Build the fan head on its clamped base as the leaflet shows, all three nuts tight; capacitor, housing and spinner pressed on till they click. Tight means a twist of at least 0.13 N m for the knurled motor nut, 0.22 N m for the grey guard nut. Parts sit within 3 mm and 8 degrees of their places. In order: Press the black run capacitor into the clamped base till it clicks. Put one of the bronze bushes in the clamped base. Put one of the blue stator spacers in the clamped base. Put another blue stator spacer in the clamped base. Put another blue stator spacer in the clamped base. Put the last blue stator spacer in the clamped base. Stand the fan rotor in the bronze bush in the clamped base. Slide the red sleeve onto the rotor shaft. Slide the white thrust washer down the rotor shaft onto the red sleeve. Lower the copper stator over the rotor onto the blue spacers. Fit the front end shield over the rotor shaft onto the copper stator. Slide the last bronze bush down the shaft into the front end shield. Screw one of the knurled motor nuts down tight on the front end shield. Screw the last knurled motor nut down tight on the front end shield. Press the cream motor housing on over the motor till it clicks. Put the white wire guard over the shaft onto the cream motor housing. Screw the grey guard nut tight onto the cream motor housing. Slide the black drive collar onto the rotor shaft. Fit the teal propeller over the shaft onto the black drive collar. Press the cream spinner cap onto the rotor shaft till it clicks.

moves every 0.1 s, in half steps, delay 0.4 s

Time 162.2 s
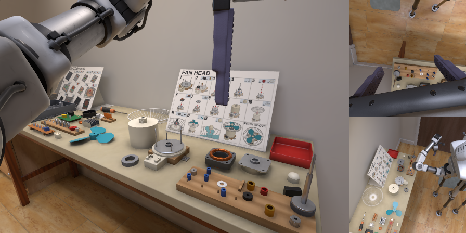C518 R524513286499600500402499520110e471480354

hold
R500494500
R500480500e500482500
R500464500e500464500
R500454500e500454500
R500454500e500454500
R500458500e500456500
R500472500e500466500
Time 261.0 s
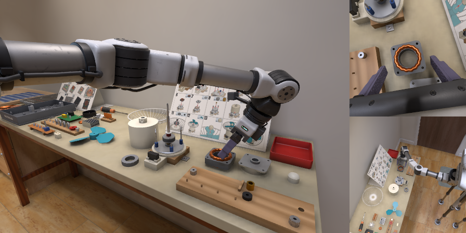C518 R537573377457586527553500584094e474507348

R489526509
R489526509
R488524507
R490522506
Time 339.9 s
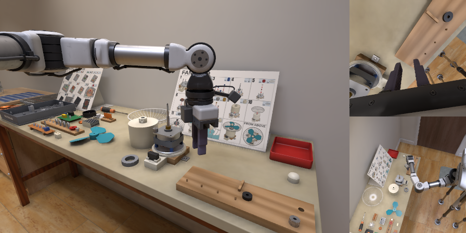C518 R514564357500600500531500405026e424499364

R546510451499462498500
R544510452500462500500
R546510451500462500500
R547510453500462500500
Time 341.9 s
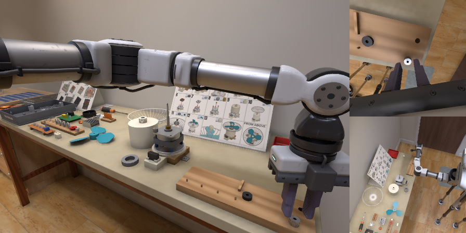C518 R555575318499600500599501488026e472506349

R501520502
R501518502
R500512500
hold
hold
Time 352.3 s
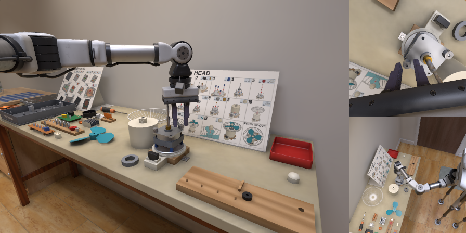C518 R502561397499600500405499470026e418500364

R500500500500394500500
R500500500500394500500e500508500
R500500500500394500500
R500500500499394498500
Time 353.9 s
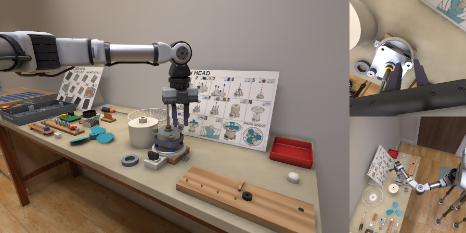C518 R502561397500600500596500529026e418500364

R500500500500394500500
R500500500500402500500
R500500500499438498500
R500500500500476500500
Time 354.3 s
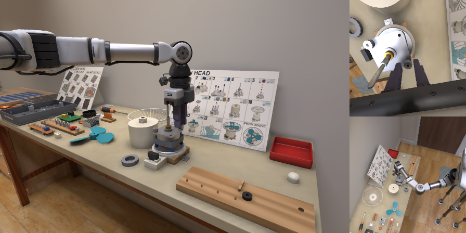C518 R502561397500600500548500588026e418499364

R500500500500496500500
R500500500500500500487
hold
hold
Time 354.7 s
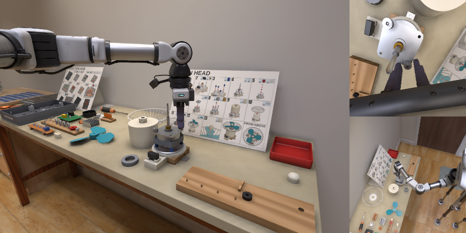C518 R502561397500600500493500600026e418498364

hold
hold
hold
R500500500500544500495
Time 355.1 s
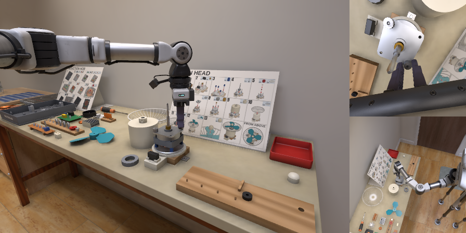C518 R502561397500600500492500600017e418498364

R500500500500588500500
R500500500500604500500
R500500500500606500500
R500500500501606502500e500510500
R499500498501606502500
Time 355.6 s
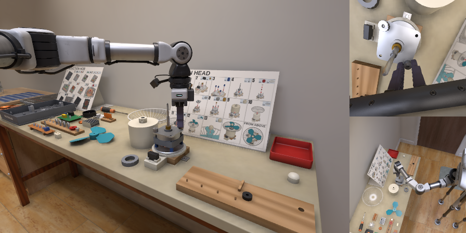C518 R502561397500600500514500599017e418498364

R499500498500606500500
R499500498498606501500
R498500497498606501500
R498500497501606502500
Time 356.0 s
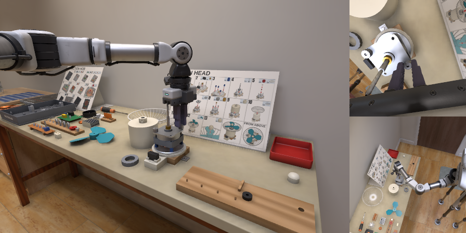C518 R502561398500600500579500561017e418499364

R496500497501606502500
R496500497499606503500
R496500497499606503500
R496500497499606503500
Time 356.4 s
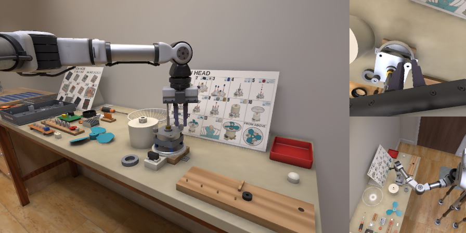C518 R502561398500600500599500487017e418499364

R495500498499606503500e498510501
R495500498499606503500
R495500498499606503500
R497500499501606502500
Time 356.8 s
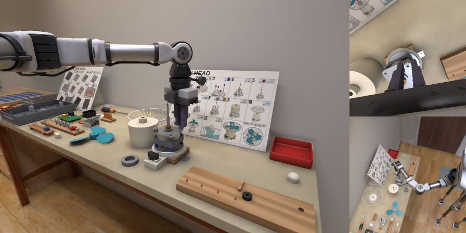C518 R502561397501600501561500421017e418499364

R498500501501606502500
R497500499501606502500
R497498499499606503500
R497498499499606503500
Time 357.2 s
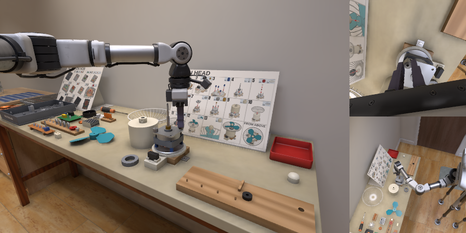C518 R502561397501600500488500401016e418501364

R497498499501606502500
R497498499501606502500e500504500
R497498499499606503500
R497498499499606503500
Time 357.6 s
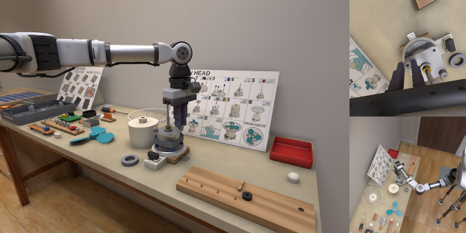C518 R502561397500600500421500438016e418500364

R497498499499606503500
R497498499501604502500
R497498499501604502500
R497498499499598503510
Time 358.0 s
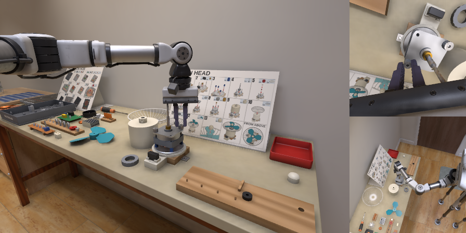C518 R502561397500600500401500511016e418501364

R496498500499564503500
hold
R496498500500504500500
hold
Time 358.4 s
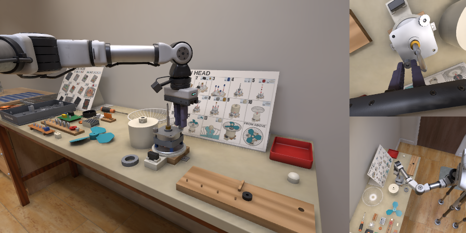C518 R502561397500600500437500577016e418501364

hold
R502502499500492500500
R502500499500456500500
R500500500500416500500
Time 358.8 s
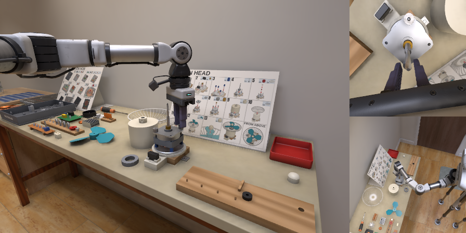C518 R501561397500600500453500588026e418500364

R500500500500398500500e500504500
R500500500500394500500
R500500500500394500500
R500500500500394500500
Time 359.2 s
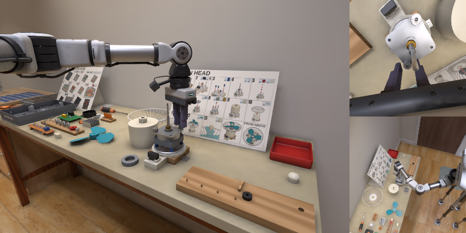C518 R502561397500600500435500576026e418500364

R500500500499394498500
R500500500499394498500
R500500500500394500500
R500500500500394500500
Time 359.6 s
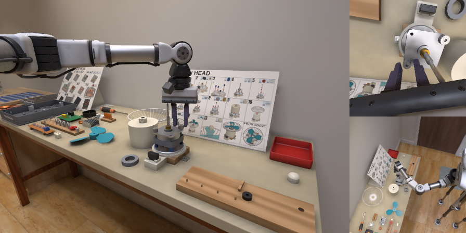C518 R502561397500600500400500508026e418501364

R500500500502394499500
R500500500502394499500
R500500500500394500500e500508500
R500500500499396498500
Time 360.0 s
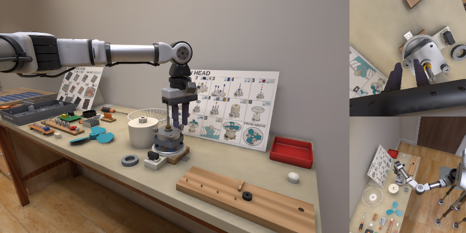C518 R502561397500600500423500436026e418500364

R500502500499396498500
R500500500500394500500
R500498500500394500500
R500498500500394500500
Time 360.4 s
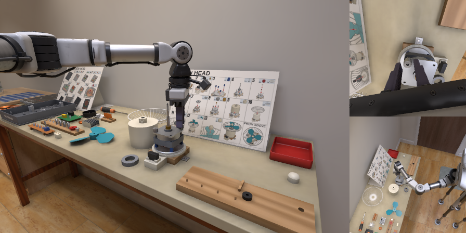C518 R502561397500600500491500400026e418500364

R500500500500394500500
R500500500502394499500
R500500500502394499500
R500500500499394498500
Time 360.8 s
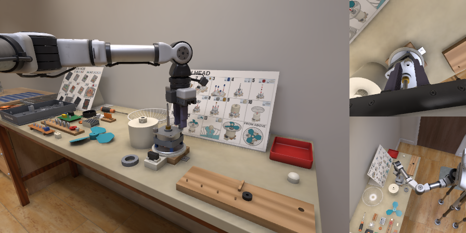C518 R502561397500600500563500423026e418500364

R500502500499394498500
R500502500500394500500
R500500500500394500500
R500500500500394500500
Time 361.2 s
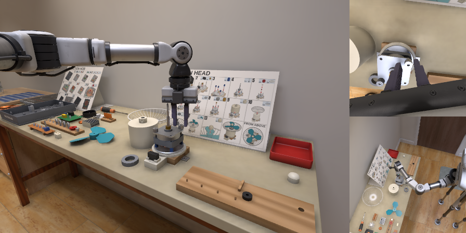C518 R502561397500600500599500490026e418499364

R500500500500394500500
R500500500500394500500
R500498500499394498500e497502499
R500498500499402498500
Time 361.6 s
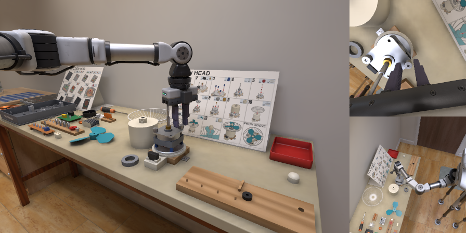C518 R502561397500600500578500563026e418499364

R500500500500438500500
hold
hold
R500500500500500500487
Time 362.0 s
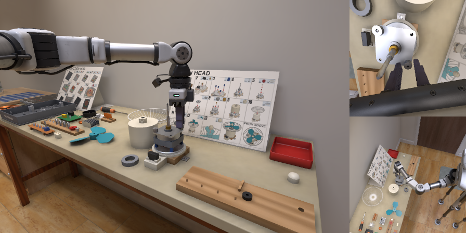C518 R502561397500600500511500599026e418498364

hold
hold
hold
hold
hold
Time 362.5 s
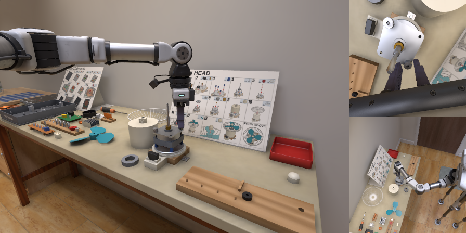C518 R502561397500600500493500600026e418498364

hold
R500500500500500500495
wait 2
R500500500500544500500
R500500500500588500500
R500500500500604500500
R500500500500604500500
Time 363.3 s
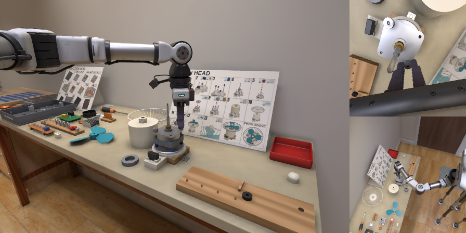C518 R502561397500600500493500600017e418498364

R499500498501606502500
R499500498501606502500
R499500498500606500500
R499500498498606501500
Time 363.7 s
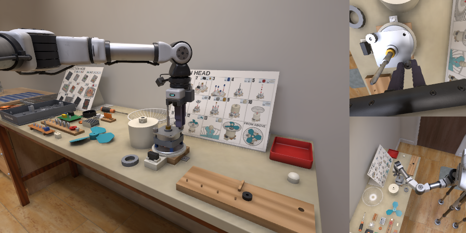C518 R502561397500600500550500587017e418498364

R498500497499606503500
R498500497501606502500
R496500497498606501500e498512501
R496500497498606501500
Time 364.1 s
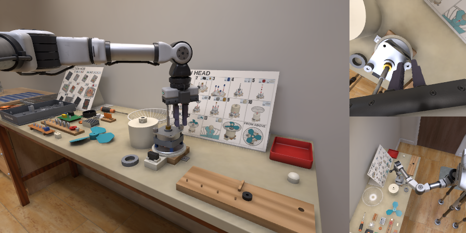C518 R502561398500600500597500526017e418499364

R496500497499606503500
R496500497499606503500
R495500498499606503500
R495500498499606503500
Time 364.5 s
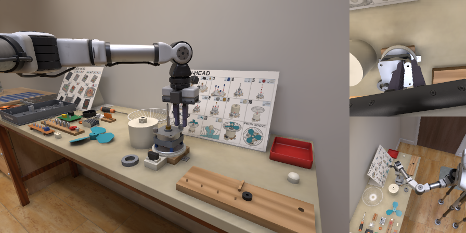C518 R502561397501600500587500450017e418500364

R495500498499606503500
R495500498501606502500e500506500
R496500500501606502500
R494500501502606503500
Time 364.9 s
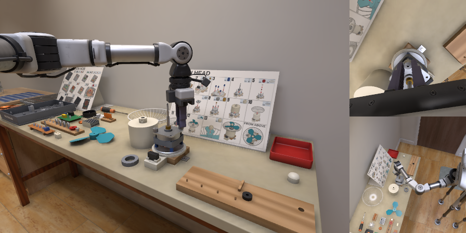C518 R502561397501600500527500404017e418500364

R494500501502604503500
R494500501501604502500
R495500503499606503500
R497500502501606502500
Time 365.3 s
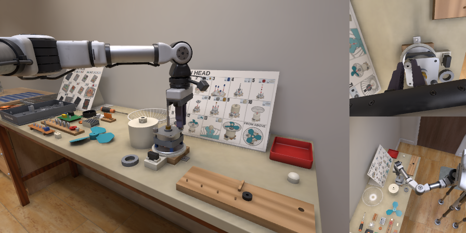C518 R502561397501600500451500413017e418501364

R497500502501606502500
R497500502501606502500
R497500502501606502500
R497500504501606502500
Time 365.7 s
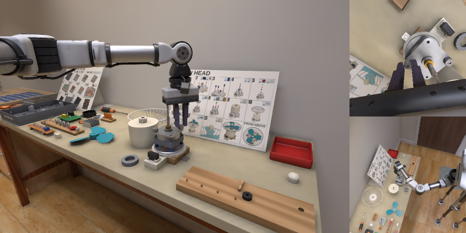C518 R502561397500600499404500473017e418501364

R497500504501606502500
R499500503501598502510
R499500503503562501509
hold
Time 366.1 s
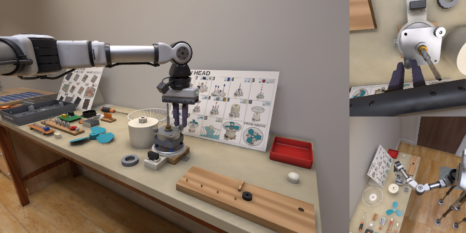C518 R502561397500600500413501548017e418501364

hold
R500500500500492500500
R499500498500456500500
R500500500500418500500e500504500
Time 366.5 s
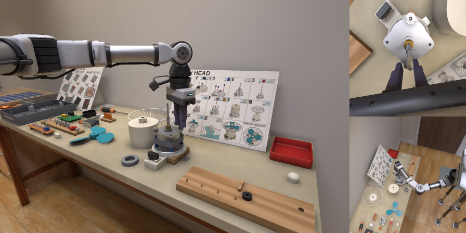C518 R502561397500600500452500588027e418501364

R500500500499398498500
R500500500499394498500
R500500500500394500500
R500498500500394500500
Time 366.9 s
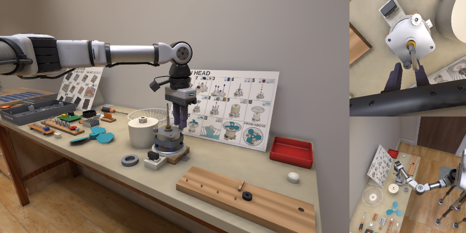C518 R502561397500600500435500576026e418501364

R500500500500394500500
R500500500499394498500
R500500500499394498500
R500500500500394500500
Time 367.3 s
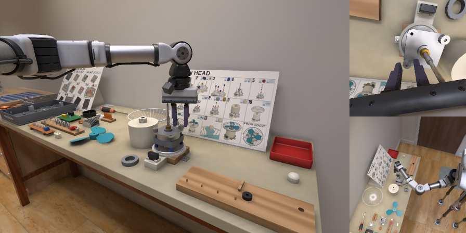C518 R502561397500600500400500508026e418501364

R500500500500394500500e500504500
R500500500500396500500
R500500500500396500500
R500500500502394499500
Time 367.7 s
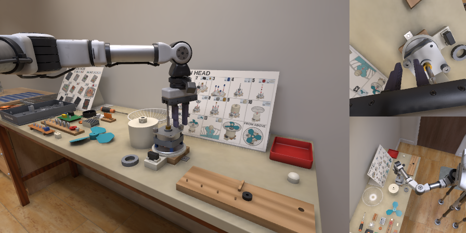C518 R502561397500600500424500435026e418501364

R500500500502394499500
R500500500499394498500
R500500500499394498500
R500500500500394500500
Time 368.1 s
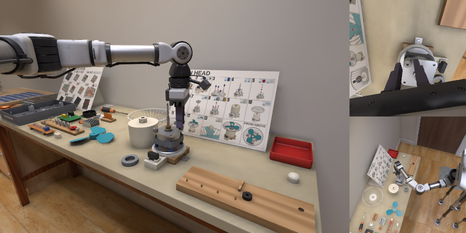C518 R502561397500600500490500400026e418501364

R500500500500394500500
R500500500500394500500
R500500500500394500500e500504500
R500500500500394500500
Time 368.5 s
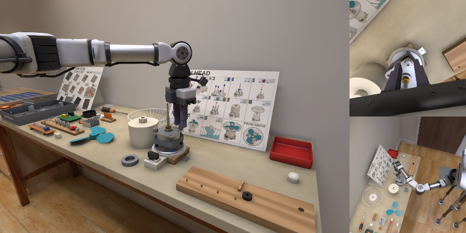C518 R502561397500600500564500423026e418500364

R500500500500394500500
R500500500500394500500
R500500500500394500500
R500500500502394499500
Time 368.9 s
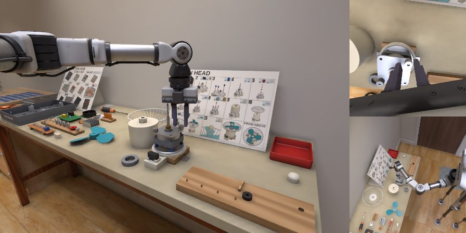C518 R502561397500600500600500490026e418500364

R500500500502394499500
R500500500499396498500
R500500500499396498500
R500500500500402500500
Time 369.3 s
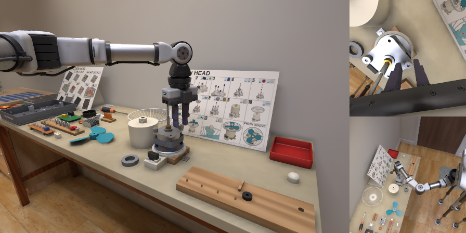C518 R502561397500600500578500563026e418499364

R500500500500436500500
hold
hold
R500500500500500500487
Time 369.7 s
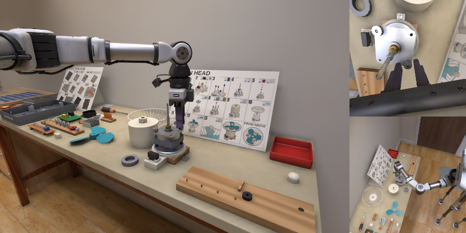C518 R502561397500600500512500599026e418498364

hold
hold
hold
hold
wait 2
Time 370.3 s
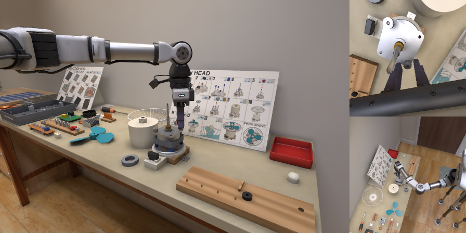C518 R502561397500600500492500600026e418498364

R500500500500500500496
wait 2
R500500500500544500500
R500500500500588500500
R500500500500604500500
R500500500501604502500e500508500
R499500498501606502500
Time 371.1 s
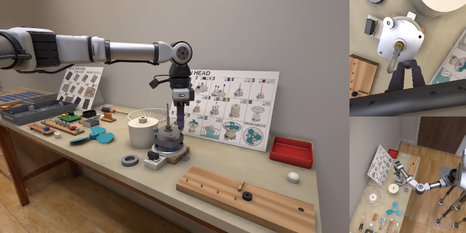C518 R502561397500600500492500600016e418498364

R499500498500606500500
R499500498498606501500
R499500498499606503500
R497500499501606502500
